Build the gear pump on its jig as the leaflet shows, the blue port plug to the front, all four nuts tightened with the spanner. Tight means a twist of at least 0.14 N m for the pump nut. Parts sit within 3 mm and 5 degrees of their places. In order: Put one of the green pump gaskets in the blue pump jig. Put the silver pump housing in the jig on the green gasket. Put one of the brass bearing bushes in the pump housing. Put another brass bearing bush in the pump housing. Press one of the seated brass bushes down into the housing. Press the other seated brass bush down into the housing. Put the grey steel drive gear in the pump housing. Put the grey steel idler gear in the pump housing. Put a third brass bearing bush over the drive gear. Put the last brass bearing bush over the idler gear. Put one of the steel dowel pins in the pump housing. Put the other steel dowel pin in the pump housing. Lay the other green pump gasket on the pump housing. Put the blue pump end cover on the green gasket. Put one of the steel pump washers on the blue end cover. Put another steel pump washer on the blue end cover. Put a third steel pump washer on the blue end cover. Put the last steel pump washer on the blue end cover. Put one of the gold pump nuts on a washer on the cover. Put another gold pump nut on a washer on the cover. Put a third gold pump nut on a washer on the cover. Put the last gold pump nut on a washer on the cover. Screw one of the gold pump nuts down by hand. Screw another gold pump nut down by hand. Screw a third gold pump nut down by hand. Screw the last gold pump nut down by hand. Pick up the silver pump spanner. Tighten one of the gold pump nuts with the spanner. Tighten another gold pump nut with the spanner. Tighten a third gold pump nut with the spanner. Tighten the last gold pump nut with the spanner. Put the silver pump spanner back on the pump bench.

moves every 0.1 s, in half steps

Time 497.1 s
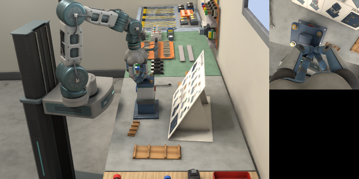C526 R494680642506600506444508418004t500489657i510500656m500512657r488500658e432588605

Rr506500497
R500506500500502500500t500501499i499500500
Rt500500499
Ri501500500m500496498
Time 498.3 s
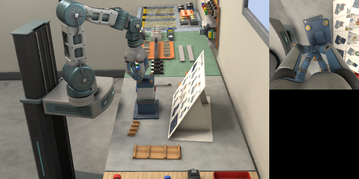C526 R494677642506600506556502417007t500487658i512500658m500513658r488500657e433588601

R502500499492384492500i499500500
R500500500492384492500
R500500500492384492500
R500500500492384492500
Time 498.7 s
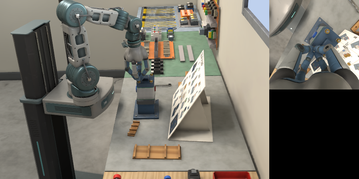C526 R494677642506600507599494488007t500487658i512500658m500513658r488500658e433588600

R500500500493384494500
R500500500491384493500
R500500500492384492500
R500500500492382492500e502498504
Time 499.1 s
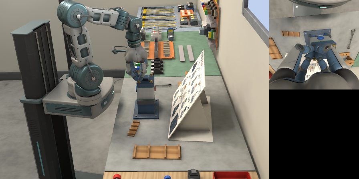C526 R494677642506600507573491568007t500487658i512500658m500513658r488500658e434588599

R500500500492384492500
R498500501492384492500
R501500502492384492500
R502500499492384492500
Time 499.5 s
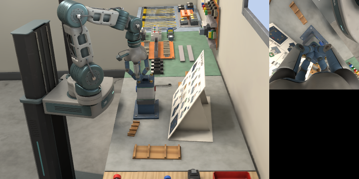C526 R494677642506600507495494600007t500487658i512500658m500513658r488500658e434588599

R500500500492384492500
R500500500492384492500
R500500500492384492500
R500500500492384492500
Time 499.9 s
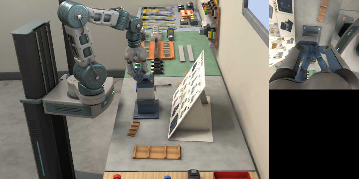C526 R494677642506600506421501561007t500487658i512500658m500513658r488500658e435588598

R500502500492382492500
R500508500492384492500
R500514500493400494500
R500516500499478498500
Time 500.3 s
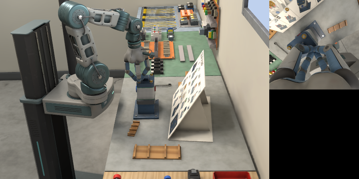C526 R494679642506600506402507483007t500487658i512500658m500513658r488500658e436589598

R500514500503562503500
R499508498507602506500
R500506500508612508500
R501506502508614508500m500498499r501500500e499496509
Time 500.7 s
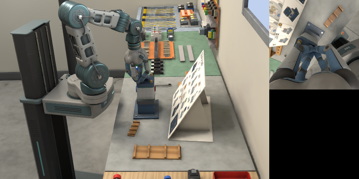C526 R494680642506600506409503542006t500487658i512500658m500513658r488500658e436589598

R501506502506614508500
R501506502508614508500t500502500
R501506502508612508500t500502499
R501506502507612506500t500503499i498500499m500498499
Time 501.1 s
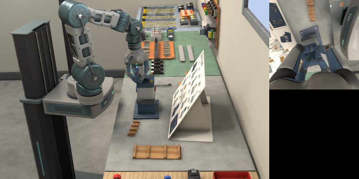C526 R494680642506600506469496595006t500487658i513500658m500512658r488500658e435588599

R501506502508614508500r502500499
R501506502508614508500i497500499
R501506502508614508500
R501506502508612508500t500503499
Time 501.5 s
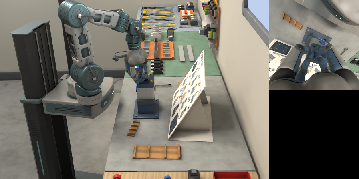C526 R494680642506600506550491586006t500488658i513500658m500512658r488500658e435588599

R501506502508612508500
R501506502508614508500m500497498e498498512
R501506502508614508500t500504498i496500498
R501506502508612508500r503500499
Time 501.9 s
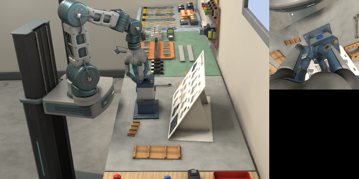C526 R494680642506600506597493521005t500488658i512500658m500512657r488500658e435588601

R501506502508612508500
R501506502508614508500
R501506502508614508500
R501506502508612508500m500497499
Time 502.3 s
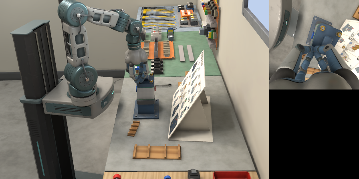C526 R494680642506600506582499443004t500489657i512500657m500512657r488500658e434588602

R500506500507612506500
R500506500507614506500r504500498
R500506500508614508500e495502513
R501506502508614508500
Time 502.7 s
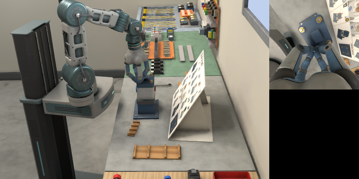C526 R494680642506600506513505401004t500489657i512500657m500512657r488500657e433588603

R501506502508614508500
R500506500508612508500t500502499
R500506500507606506500
R501506502504568505500
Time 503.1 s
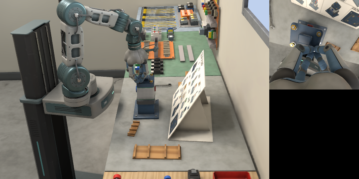C526 R494680642506600506437509422004t500489657i512500657m500512657r488500657e432588604

hold
Rt500501499
R500506500500502500500
Rt500501500
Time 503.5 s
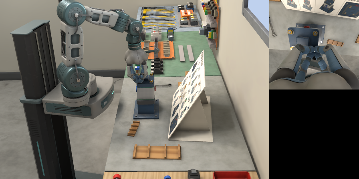C526 R494680642506600506429508430004t500489657i511500657m500512657r488500657e433588604

R501504502500494500500r504500499
R501492502497454497500t500501500m500496500
R501480502495412493500
R500482500495394493500t500500499i499500500m500498500r502500500
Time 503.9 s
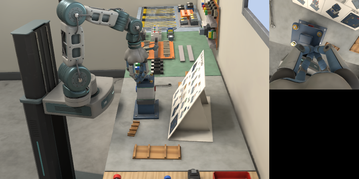C526 R494678642506600506456508411004t500489658i512500657m500511658r489500658e432588603

R497492499493390494500t500500499i499500500m500500499r500500499
R500498500492388492500t500501500i499500500r500500499
R501500502492388492500t500501500i499500500
R500500500493388494500e503500501
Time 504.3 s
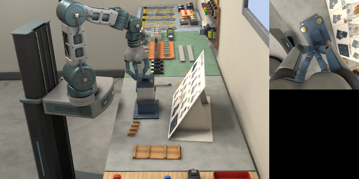C526 R494677642506600506536504407006t500488658i512500658m500512658r487500658e433588601

R500500500493388494500
R500500500493388494500i499500499
R500500500492390492500r501500500
R500502500492390492500
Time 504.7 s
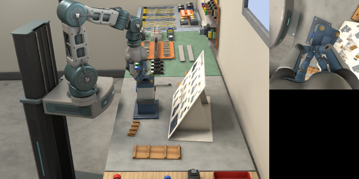C526 R494677642506600506593497463006t500488658i512500658m500512658r487500658e433588601

R500500500493388494500
R502500499493388494500
R500500500493388494500
R498500501492390492500
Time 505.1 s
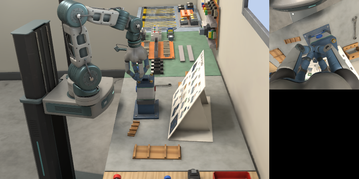C526 R494677642506600506589492544006t500488658i512500658m500512658r487500658e434588599

R500500500494390492500
R500500500493388494500
R500500500493388494500
R501500502492388492500
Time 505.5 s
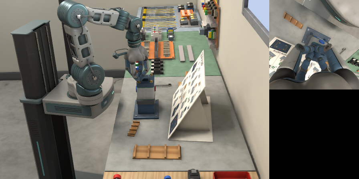C526 R494677642506600507528492596006t500488658i512500658m500512658r487500658e435588599

R500500500492390492500
R500500500492390492500
R500500500492388492500
R500500500492388492500
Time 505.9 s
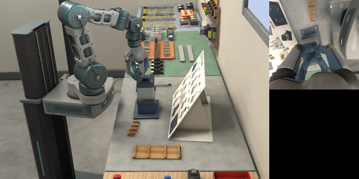C526 R494677642506600506448498585006t500488658i512500658m500512658r487500658e435589598

R500500500493390494500
R500500500493390494500e500496504
R500502500492388492500
R499508498494388492500
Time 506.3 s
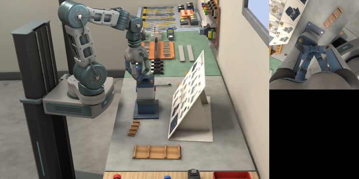C526 R494677642506600506402505520006t500488658i512500658m500512658r487500658e435588598

R502516499495404493500
R500518500499480498500
R498514501503562503500
R500508500507604506500
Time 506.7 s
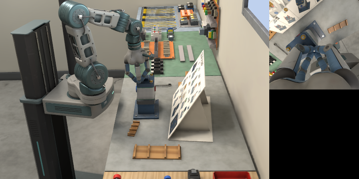C526 R494680642506600506400506502005t500488658i513500658m500512658r487500658e436588598

R501506502508612508500
R501506502508614508500
R501506502508614508500r502500499
R501504502508614508500i498500500
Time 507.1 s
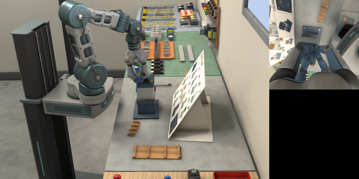C526 R494680642506600506434499575005t500488658i513500658m500512658r487500658e436588599

R501504502506612508500
R501506502506612508500i497500499m500498500r502500499
R501506502508612508500e498496510
R500504500508614508500i497500499
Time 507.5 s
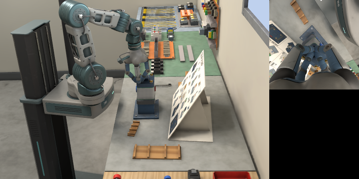C526 R494680642506600506510494599005t500488658i513500658m500512658r488500658e436588599

R500504500508614508500t500502499m500498499r503500499
R501506502508612508500i497500499
R500504500507612506500i496500499
R500504500507614506500
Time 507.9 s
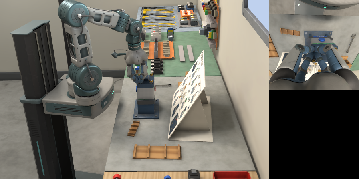C526 R494680642506600506580491559005t500488658i512500658m500512658r488500658e435588600

R501506502508614508500i496500498
R501504502508612508500
R500504500508612508500t500503499
R500506500508614508500m500498498r504500498e496500511
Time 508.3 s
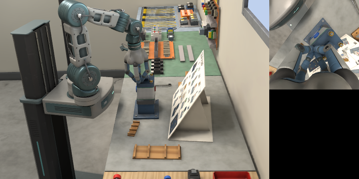C526 R494680642506600506598495481005t500488657i512500658m500512658r488500658e435588601

R501504502508614508500
R501504502508612508500
R501506502508612508500i496500498m500497499
R500504500507614506500
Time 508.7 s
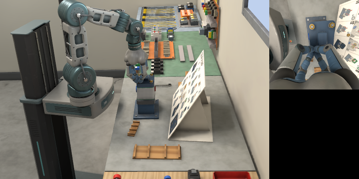C526 R494680642506600506552502415004t500489657i512500658m500512657r488500657e434588602

R500504500507614506500
R500504500508614508500
R500504500508612508500m500496499e494502511
R500504500508612508500
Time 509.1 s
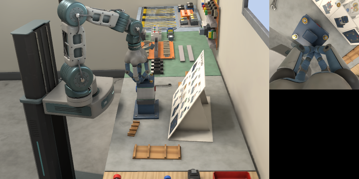C526 R494680642506600506472508404004t500489657i511500657m500512657r488500657e433588603

R498504501507606506500
R501504502504568505500
Rt500501500r504500499
hold
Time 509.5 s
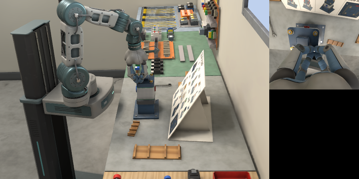C526 R494680642506600506429508430004t500489658i511500657m500512658r489500657e433588604

hold
R501490502497452497500i497500498
R501478502495404493500r503500498
R500482500494384492500i498500499m500498499r502500499
